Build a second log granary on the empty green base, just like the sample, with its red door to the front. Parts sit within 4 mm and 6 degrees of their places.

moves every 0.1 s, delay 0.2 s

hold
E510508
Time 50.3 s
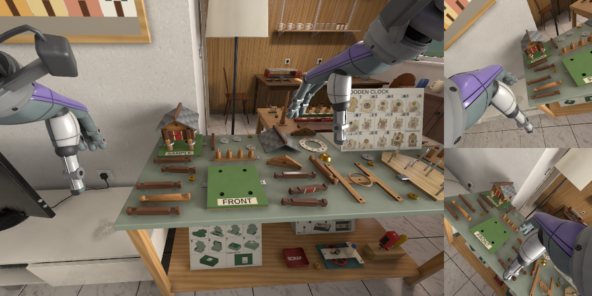C533 R545534323500600500465500594096t515488623i521606624m504606625r487607622e617506264 L446543303500600500535500406096t515512623i521394624m504394625r487393622e393514239 E480533

E534525
E561545
E575556
E568551
hold
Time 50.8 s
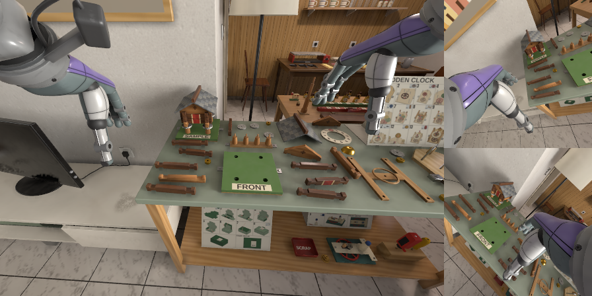C541 R562531314500600500484500599096t515488623i521606624m504606625r487607622e622503242 L462540314500600500516500401096t515512623i521394624m504394625r487393622e398511262 E491542

hold
hold
hold
hold
hold
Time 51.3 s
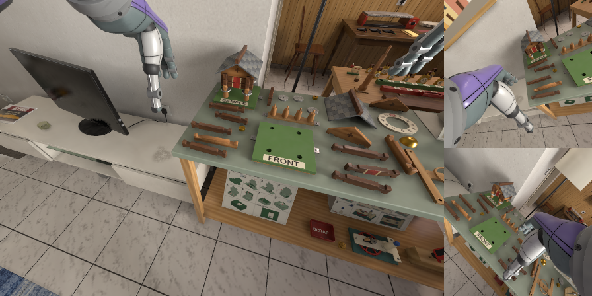C548 R575529305500600500499500600096t515488623i521606624m504606625r487607622e623500225 L475537320500600500501500400096t515512623i521394624m504394625r487393622e404508278 E500548

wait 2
Li501500500r500505501
Lm501500500r500528499
Li502500500m502500500r501560477
Lr502558452
Lr505532448
Lr502506472
Lr500501492
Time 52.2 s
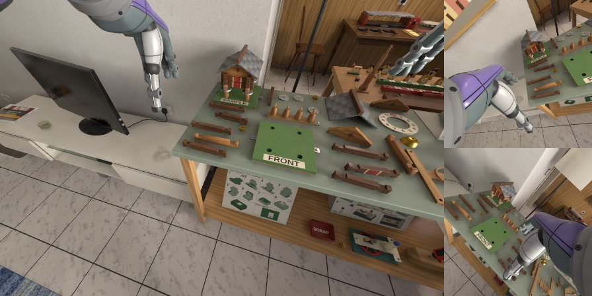C548 R575529305500600500499500600096t515488623i521606624m504606625r487607622e623500225 L475537320500600500501500400096t515512623i523395624m506394625r490459586e404508278 E500548

Lr500500496
hold
Ri498500500m500487500r500495501
Ri496500500m500461491r500472499
Ri495500500m501444468r501440477
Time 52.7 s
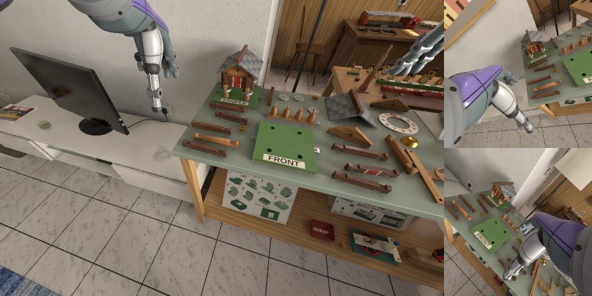C548 R575529305500600500499500600096t515488623i521606624m504606625r487607622e623500225 L475537320500600500501500400096t515512623i523394624m506394625r490460566e404508278 E500548

Rm502455454r502442452
Ri498500500m502479461r506469452
Rm501495480r502493469
Rr500500489
Rr500500495
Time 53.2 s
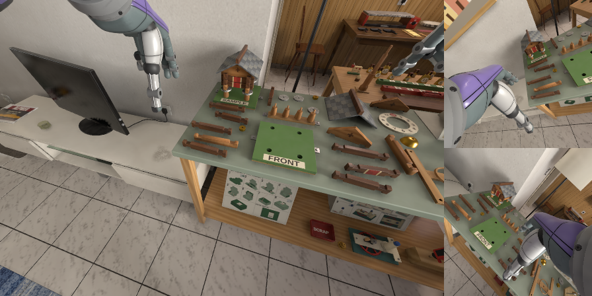C548 R575529305500600500499500600072t515488623i516605624m506544578r490540574e623500225 L475537320500600500501500400096t515512623i523394624m506394625r490460566e404508278 E500548

R500499500t500504501i500496501 L500499500t500496501i501507501m500504500
R500498500t500510501i500490501 L500497500t500490501i501513501m500510500
R500497500t500512501i500489501 L500497500t500489501i500514501m500512500
Rt500511500i500487496 L500498500t500488500i500512500m500512500
R500499500t500510494i500487488 Lt500488500i500511500m500512500
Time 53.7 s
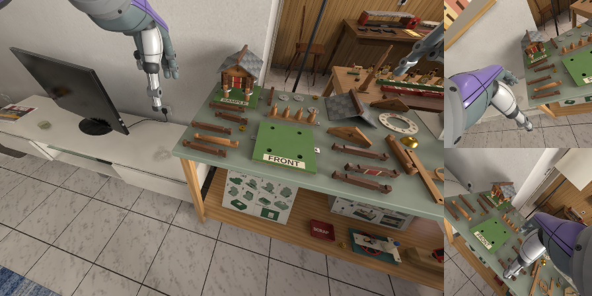C548 R575528305500600500499500600061t515495624i515597625m506544575r490540566e623500225 L475536320500600500501500400087t515505624i524405626m506401625r490460566e404508278 E500548

Rt500511488i500493493 Lt500488500i500511500m500512500
Rt500504493i500497493 Lt500487500i500511500m500512500
Rt500503494 Lt500489500i500512500m500512500
Rt499500499 Lt500490500i500506500m500511500
Rt499502497 Lt500492500i500505500m500505500 B502498498
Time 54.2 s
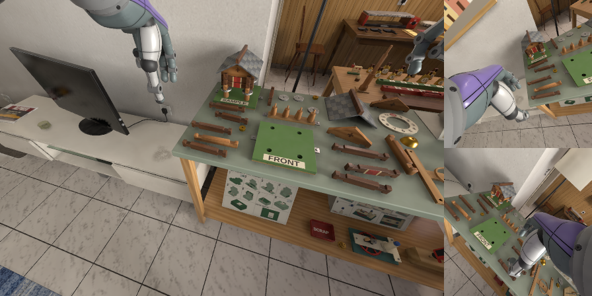C548 R575528305500600500499500600038t515510615i516583616m506544575r490540566e623499225 L475536320500600500501500400054t515488624i524421626m506418625r490460566e404508278 E500548

Rt500501498 Lt500497500i500502500m500504500 B507493492
Lt500501500m501500500 B514486484
Lt500495499i500504499m500505499 B521478476
Lt499500500i500500499m500501500 B526473471
Lt500499500i500499500 B529469466
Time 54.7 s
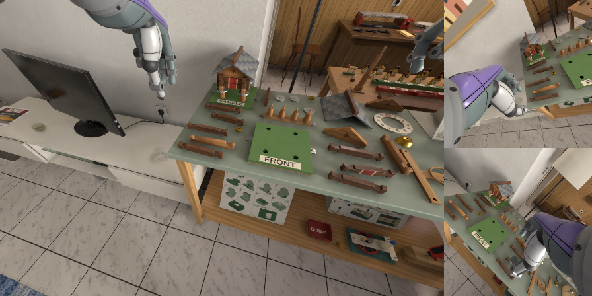C548 R575527305500600500499500600036t515512612i516582613m506544575r490540566e623500226 L475536320501600500501500400035t515479624i524430626m506429625r490460566e405508279 E500548

B532465462
B533464462
B534463461
B532465462
B529468465
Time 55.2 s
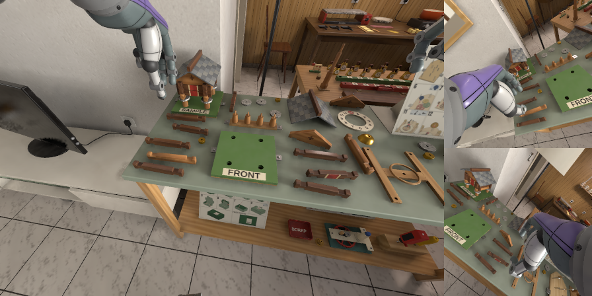C548 R575528305500600500499500600036t515512612i516582613m506544575r490540566e623500225 L475536320500600500501500400033t515477624i524430625m506430625r490460566e404508278 E500548

B525473470
B520479476
B515485482
B509491490
hold
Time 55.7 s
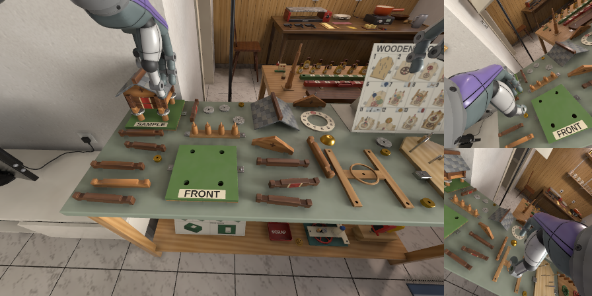C548 R575528305500600500499500600036t515512612i516582613m506544575r490540566e622500225 L475536320500600500501500400033t515477624i524430625m506430625r490460566e404508278 E500548

hold
hold
hold
hold
hold
